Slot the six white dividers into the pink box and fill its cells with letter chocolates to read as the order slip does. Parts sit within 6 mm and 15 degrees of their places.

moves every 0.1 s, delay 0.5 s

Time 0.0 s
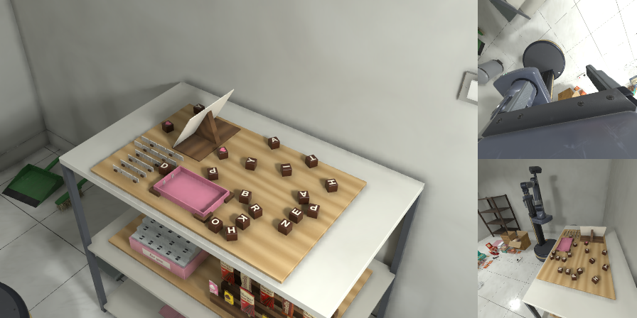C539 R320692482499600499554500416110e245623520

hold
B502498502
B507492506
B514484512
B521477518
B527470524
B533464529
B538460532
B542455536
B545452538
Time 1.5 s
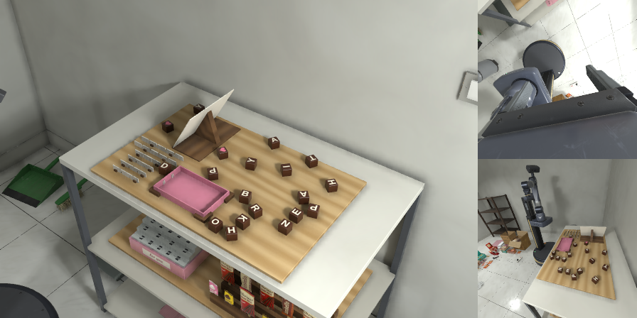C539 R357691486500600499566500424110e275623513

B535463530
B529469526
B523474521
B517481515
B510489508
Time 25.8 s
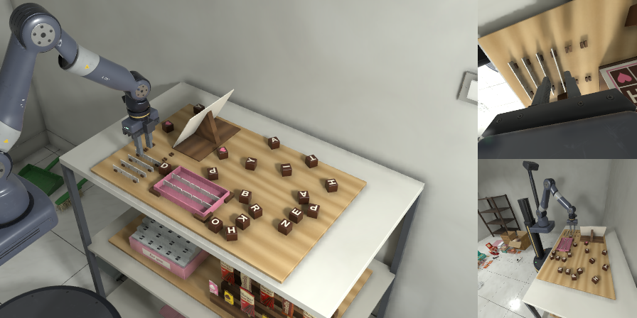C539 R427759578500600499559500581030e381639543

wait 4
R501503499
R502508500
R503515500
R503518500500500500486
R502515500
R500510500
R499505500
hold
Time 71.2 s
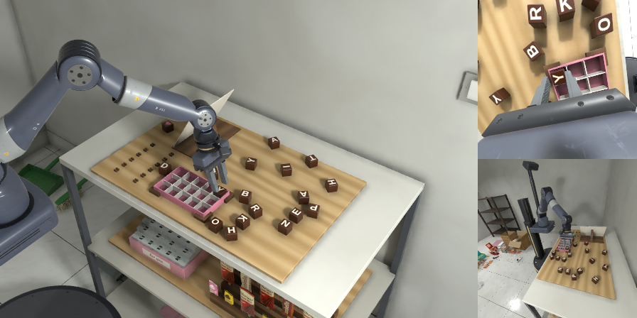C539 R488758536520597485438500422033e407655528

R493501520506517503500
R493502520506517503500
R493502520506517503500
R495501515505513502500
R496500510504509501500
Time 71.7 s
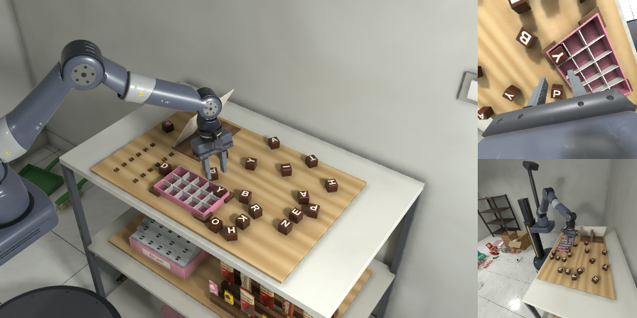C539 R484755546508599489417500444043e408657532

R498499505502505500500
R499499502
hold
hold
hold
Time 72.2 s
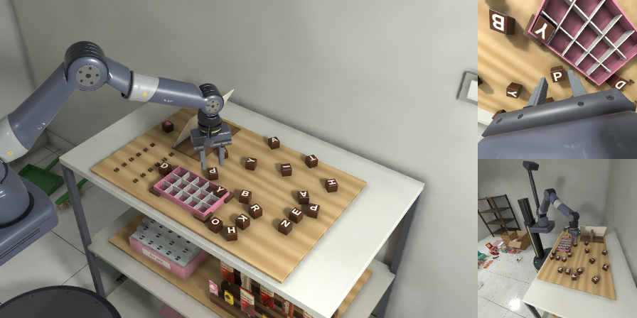C539 R481757556501600498404500472043e409659534

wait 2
R499503499
R500507499
R500512499
R500515500
R500513500
R500508500500500500485
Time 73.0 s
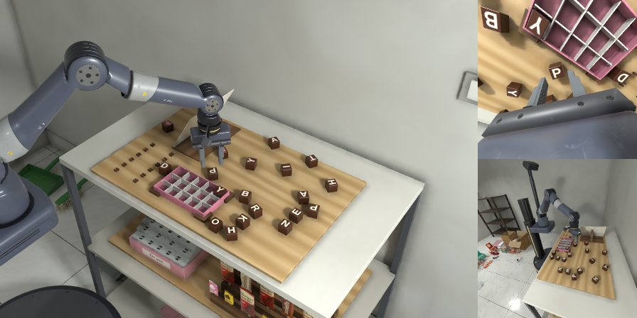C539 R481757558500600500403500477043e409659534

R499504499
R499502499
hold
hold
R499494499
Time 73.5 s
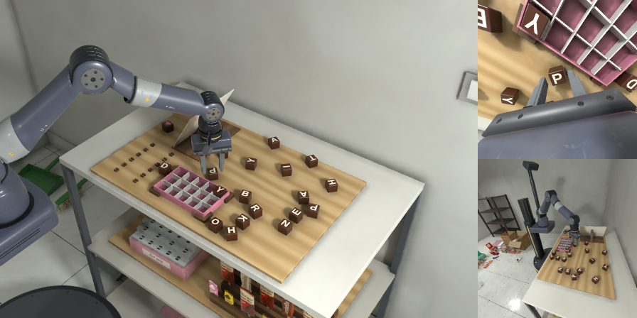C539 R481764558500600500403500477042e411662535

R499487499
R498476499500495500500
R497469498500489500500
R496472496500480500500
R495481494500471500500
R495491493500466500500
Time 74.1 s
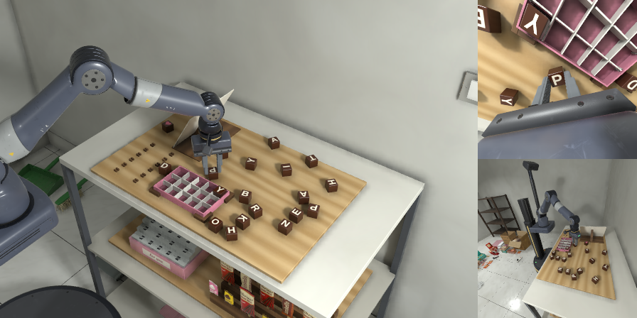C539 R481763558500600500403500477030e411662535

R494497493500464500500
R494500494500465500500
R494501494500465500500
R494501493500464499500
R494501493500464500500
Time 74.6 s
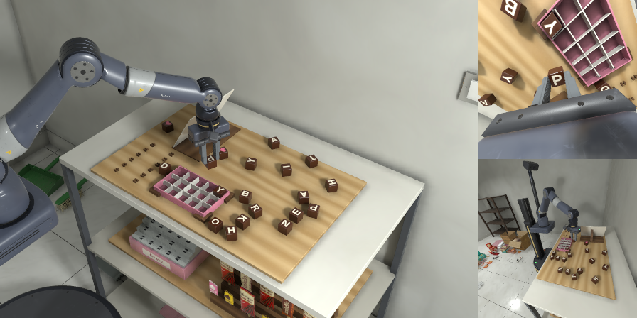C539 R480751556500600500417500444030e407656533

R494500494500465500500
R494501494500464500500
R494501493500464499500
R494501493500465500500
R495500493500464500500
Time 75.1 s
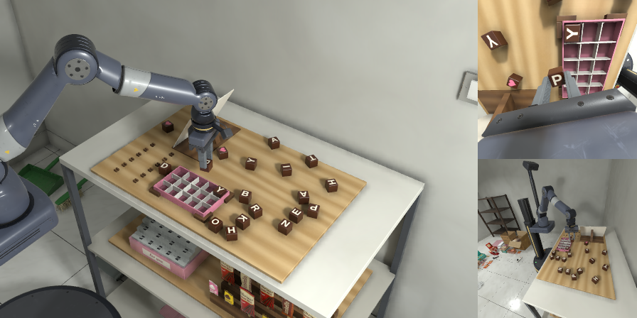C539 R477751552500600500471500404030e405653531

R495501493500465500500
R494501494500467500500
R494501495500469499500
R496500496500477499500
R498499497500486500500
